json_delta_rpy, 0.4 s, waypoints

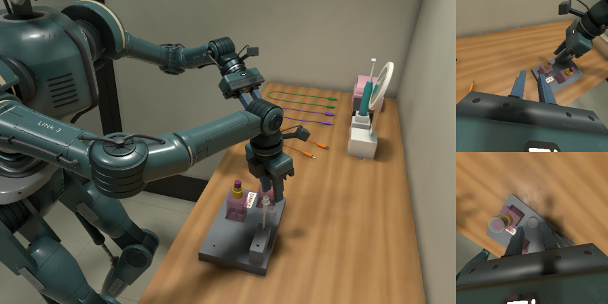R 581 -11 106, 14 15 -98, 72 -69 0, 34. L 517 179 209, 62 -52 -58, -65 -76 -1, 25. Base. Camera 625 -741 662, -17 83 -53, 98 21 2

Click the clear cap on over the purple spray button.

{"right": {"position": {"x": 0.1, "y": -0.1, "z": -20.7}}, "left": {"position": {"x": 0.0, "y": -0.1, "z": 0.1}}, "base": {"forward": -0.1, "left": -0.2, "turn_left": 0.0}}
